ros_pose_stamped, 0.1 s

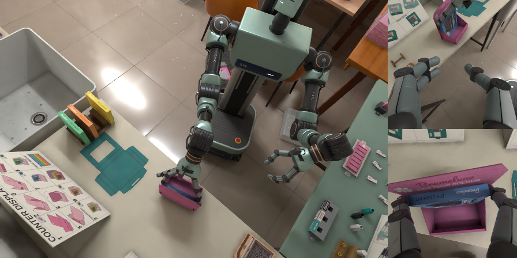R 812 -155 111, 67 -5 -74, -19 -98 -10, 126, tips 0 -88 139, 12 64 147, -12 102 130. L 643 132 218, 41 -65 -64, -90 -38 -20, 43, tips 0 31 145, 12 -30 146, -12 -30 147. Base. Camera 1022 -144 1039, -46 -4 -89, -32 94 12
right_pose: {position: {x: 0.8116, y: -0.1547, z: 0.1105}, orientation: {x: -0.927, y: 0.106, z: -0.359, w: 0.014}}
right_gripper: {position: 0.1261}
right_thumb: {thumb_x: 0.0000, thumb_y: -0.0875, thumb_z: 0.1393}
right_index: {index_x: 0.0115, index_y: 0.0641, index_z: 0.1465}
right_middle: {middle_x: -0.0115, middle_y: 0.1023, middle_z: 0.1295}
left_pose: {position: {x: 0.6430, y: 0.1324, z: 0.2184}, orientation: {x: 0.731, y: -0.536, z: 0.393, w: 0.154}}
left_gripper: {position: 0.0434}
left_thumb: {thumb_x: 0.0000, thumb_y: 0.0308, thumb_z: 0.1453}
left_index: {index_x: 0.0115, index_y: -0.0297, index_z: 0.1465}
left_middle: {middle_x: -0.0115, middle_y: -0.0296, middle_z: 0.1466}
base: {forward: 0.0000, left: 0.0000, turn_left: 0.000}

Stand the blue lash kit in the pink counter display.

right_pose: {position: {x: 0.8112, y: -0.1543, z: 0.1112}, orientation: {x: -0.927, y: 0.106, z: -0.359, w: 0.014}}
right_thumb: {thumb_x: 0.0000, thumb_y: -0.0826, thumb_z: 0.1422}
right_index: {index_x: 0.0115, index_y: 0.0529, index_z: 0.1477}
right_middle: {middle_x: -0.0115, middle_y: 0.1022, middle_z: 0.1296}
left_pose: {position: {x: 0.6429, y: 0.1326, z: 0.2184}, orientation: {x: 0.731, y: -0.536, z: 0.393, w: 0.154}}
left_gripper: {position: 0.0438}
left_thumb: {thumb_x: 0.0000, thumb_y: 0.0309, thumb_z: 0.1453}
left_index: {index_x: 0.0115, index_y: -0.0293, index_z: 0.1464}
left_middle: {middle_x: -0.0115, middle_y: -0.0291, middle_z: 0.1460}
base: {forward: 0.0001, left: 0.0000, turn_left: 0.000}
